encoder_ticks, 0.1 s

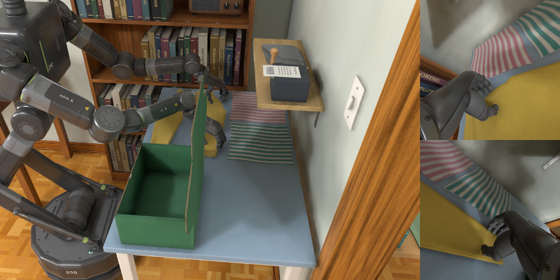R joints 58 6 -67 56 19 -63 62, 627 -31 779, 2 0 -100, 99 -12 2, 36, tips 15 21 124, 21 72 125, 4 72 125, -12 73 122, -28 75 109. L joints 41 12 -11 60 6 -60 16, 652 286 779, 3 0 -100, -98 -20 -3, 35, tips 15 -22 124, 21 -72 125, 4 -72 125, -12 -73 122, -28 -75 109. Torso joints 310. Base. Camera 605 -1078 1623, 1 78 -62, 100 0 1
2704,2112,1280,2689,2266,1327,2749,36,15,21,124,21,72,125,4,72,125,-12,73,122,-28,75,109,2512,2186,1928,2727,2117,1370,2234,35,15,-22,124,21,-72,125,4,-72,125,-12,-73,122,-28,-75,109,310,0,0,2048

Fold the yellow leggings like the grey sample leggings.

2702,2111,1280,2685,2264,1331,2749,36,15,21,124,21,72,125,4,72,125,-12,73,122,-28,75,109,2512,2185,1928,2723,2117,1375,2234,36,15,-21,124,21,-73,125,4,-72,125,-12,-73,122,-27,-75,109,310,0,0,2048
